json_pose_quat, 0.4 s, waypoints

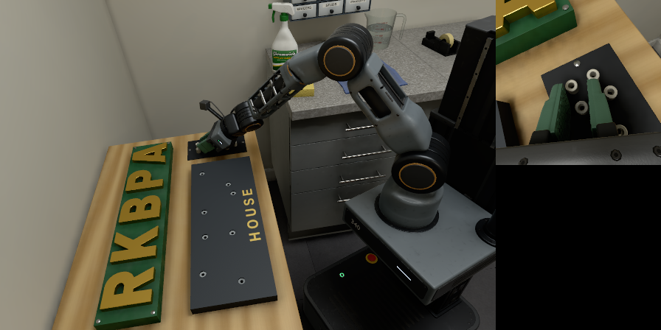R 440 -471 880, 64 -50 -59, -61 -79 1, 22. Base. Camera 654 380 1523, -29 -70 -65, -89 45 -9
{"arm": {"position": [0.440, -0.471, 0.880], "rotation": [0.149, 0.843, -0.286, 0.430], "gripper": 0.022}, "base": [0.000, 0.000, 0.000]}

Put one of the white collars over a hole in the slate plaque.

{"arm": {"position": [0.440, -0.472, 0.880], "rotation": [0.149, 0.844, -0.278, 0.433], "gripper": 0.000}, "base": [0.000, 0.000, 0.001]}
